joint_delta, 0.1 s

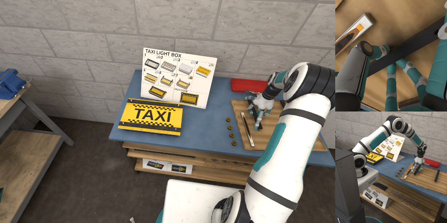R joints 22 51 81 0 49 61, 645 -233 28, 0 0 -100, 12 -99 0, 19, tips 0 -18 147, 107 -35 134, 9 14 147, -9 15 146, -107 -35 134. Torso joints 718. Base. Head 8 53. Camera 17 196 796, 59 8 -80, 14 -99 0

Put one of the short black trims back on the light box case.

R499488503500508500485t500517490i494502505m492486491r507488493l506502505 B500500500 E500500
